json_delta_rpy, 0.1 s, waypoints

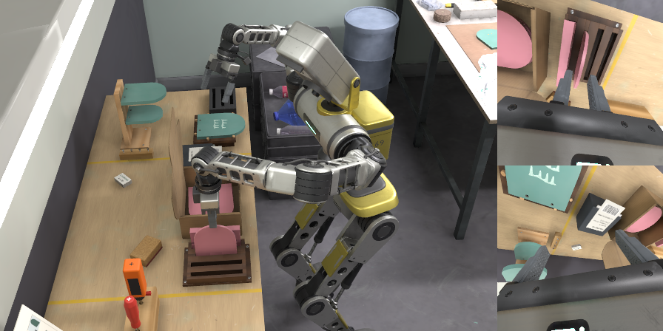R 307 -375 238, 43 17 -88, -37 93 0, 110. L 473 154 174, 0 0 -100, 28 96 0, 26. Base. Camera 698 1245 1277, -23 -74 -64, -94 33 -4

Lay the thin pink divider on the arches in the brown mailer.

{"right": {"position": {"x": -0.5, "y": -0.2, "z": 0.0}, "rotation": {"roll": -0.4, "pitch": -0.8, "yaw": 0.2}}, "left": {"position": {"x": 0.9, "y": -0.8, "z": -9.0}, "rotation": {"roll": -0.1, "pitch": 0.0, "yaw": 0.1}}}
